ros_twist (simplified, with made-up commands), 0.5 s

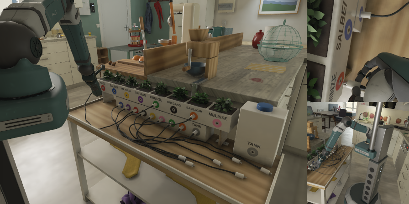R 345 610 108, 21 92 -33, 11 -36 -93, 2, tips 17 34 106, 20 58 109, 7 45 62. Base. Camera 143 -571 504, 40 83 -39, 90 -44 -1

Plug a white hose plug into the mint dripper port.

twist: {linear: {x: 0.030, y: 0.014, z: 0.002}, angular: {x: -0.01, y: 0.00, z: -0.02}}
gripper: {position: 0.000}
thumb: {thumb_x: 0.003, thumb_y: 0.007, thumb_z: -0.003}
index: {index_x: 0.003, index_y: -0.005, index_z: -0.003}
middle: {middle_x: 0.000, middle_y: 0.000, middle_z: 0.002}
cmd_vel: {linear: {x: 0.000, y: 0.000}, angular: {z: 0.000}}
